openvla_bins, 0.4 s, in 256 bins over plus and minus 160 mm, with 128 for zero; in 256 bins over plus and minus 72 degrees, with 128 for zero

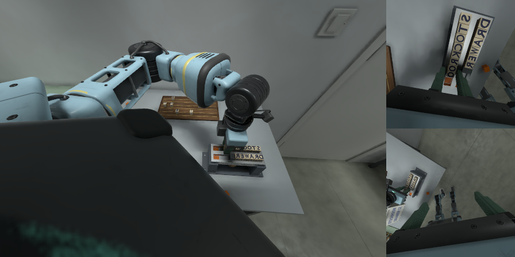R 315 65 57, 0 63 78, 65 59 -48, 110. L 114 61 436, 0 63 78, -7 78 -63, 27. Base. Head 50 51. Camera 479, 0 -63 -78

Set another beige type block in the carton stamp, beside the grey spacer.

128 128 128 128 128 128 255 128 126 125 128 128 128 51 128 128 128 128 128
